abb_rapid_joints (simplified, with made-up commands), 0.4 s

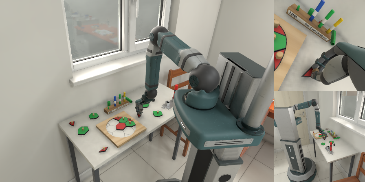R joints 69 70 112 -33 0, 236 -417 34, -3 8 -100, 36 -93 -9, 5, tips 15 36 124, 24 57 126, 7 56 126. Torso joints 791. Base. Camera 418 620 859, -13 -84 -52, -99 12 4
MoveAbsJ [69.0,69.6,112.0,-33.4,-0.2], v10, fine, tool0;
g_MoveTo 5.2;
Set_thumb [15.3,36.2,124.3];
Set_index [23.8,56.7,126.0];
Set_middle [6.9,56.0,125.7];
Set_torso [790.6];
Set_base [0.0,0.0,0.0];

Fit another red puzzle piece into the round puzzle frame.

MoveAbsJ [61.6,64.8,124.5,-42.4,-0.6], v200, fine, tool0;
g_MoveTo 0.0;
Set_thumb [15.3,40.3,123.3];
Set_index [23.8,55.2,124.9];
Set_middle [6.7,54.2,124.9];
Set_base [-0.1,0.0,0.0];
